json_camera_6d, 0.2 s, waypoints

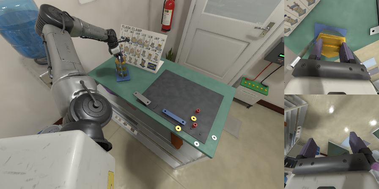R 357 522 76, 0 61 80, 12 79 -60, 94. L -159 -274 848, 29 53 80, 22 78 -59, 49. Base. Head 83 53. Camera 675, 0 -61 -80
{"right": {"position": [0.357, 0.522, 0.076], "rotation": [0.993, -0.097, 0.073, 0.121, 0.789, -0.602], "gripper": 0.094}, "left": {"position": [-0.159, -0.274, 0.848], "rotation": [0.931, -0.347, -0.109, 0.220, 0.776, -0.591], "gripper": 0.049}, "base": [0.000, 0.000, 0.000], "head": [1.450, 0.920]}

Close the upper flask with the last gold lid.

{"right": {"position": [0.357, 0.521, 0.076], "rotation": [0.993, -0.097, 0.073, 0.121, 0.789, -0.602], "gripper": 0.094}, "left": {"position": [-0.159, -0.274, 0.849], "rotation": [0.932, -0.347, -0.108, 0.220, 0.776, -0.591], "gripper": 0.060}, "base": [0.000, 0.000, 0.000], "head": [1.448, 0.920]}
